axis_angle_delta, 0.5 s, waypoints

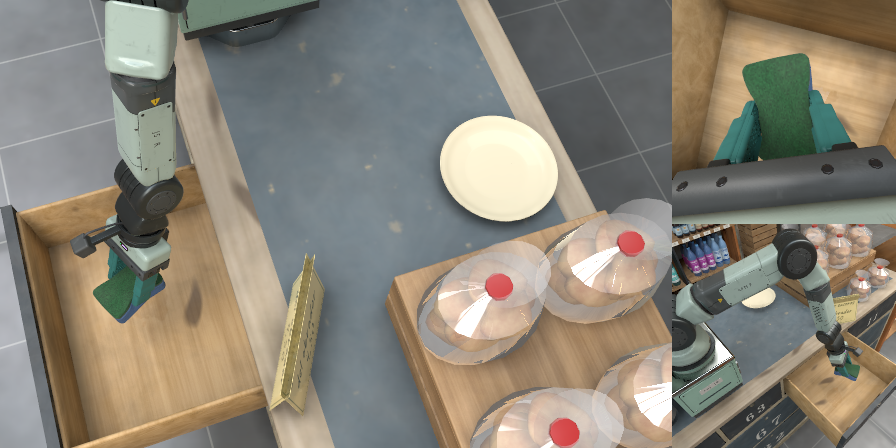R 470 -318 880, 24 -36 -90, -90 -44 -6, 49. Camera 909 -187 2013, -35 17 -92, 33 94 5

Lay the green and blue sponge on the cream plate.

position: -0.1 6.5 8.3; rotation: -0.06 -0.03 1.00 11.5; gripper: 4.8
